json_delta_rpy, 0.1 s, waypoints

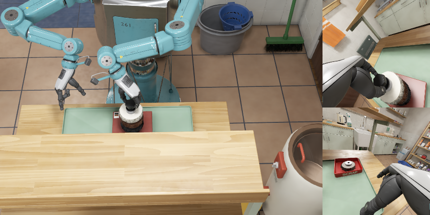R 505 -229 139, 29 31 -91, 72 -69 0, 66, tips 15 -8 124, 15 101 125, 6 43 74. L 539 19 194, 0 0 -100, -45 -89 0, 20, tips 15 -22 124, 16 -70 125, 6 -43 72. Base. Camera 1506 192 1572, -57 -3 -82, -7 100 1

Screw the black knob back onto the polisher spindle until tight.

{"right": {"position": {"x": -0.1, "y": 0.6, "z": -0.6}, "grip": 0.68, "thumb": {"thumb_x": 0.1, "thumb_y": -0.1, "thumb_z": 0.7}, "index": {"index_x": 0.0, "index_y": 0.4, "index_z": 0.7}, "middle": {"middle_x": 0.0, "middle_y": 0.5, "middle_z": -0.3}}, "left": {"position": {"x": 0.4, "y": -0.4, "z": 0.4}, "rotation": {"roll": 0.1, "pitch": 0.0, "yaw": -43.7}, "grip": 0.06, "thumb": {"thumb_x": 1.8, "thumb_y": -21.0, "thumb_z": -5.9}, "index": {"index_x": 2.7, "index_y": 22.2, "index_z": -6.9}, "middle": {"middle_x": 0.0, "middle_y": 0.0, "middle_z": -4.7}}, "base": {"forward": -0.1, "left": 0.0, "turn_left": 0.0}}
